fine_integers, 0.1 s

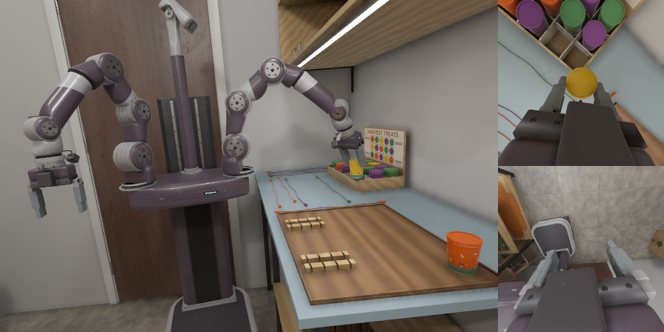R 274 -340 129, 0 0 -100, 0 -100 0, 94. L 124 638 131, -15 38 -91, 92 40 1, 54. Base. Camera 1031 80 347, -97 15 -20, 17 98 -8
27389,-34009,12933,-31411,-2,14,9400,12405,63838,13120,-15181,-23274,-3340,5428,0,0,0

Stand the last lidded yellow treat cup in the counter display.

27402,-34006,12934,-31421,-2,29,9400,7337,65944,13025,-13984,-23829,-3047,5243,1,2,-1
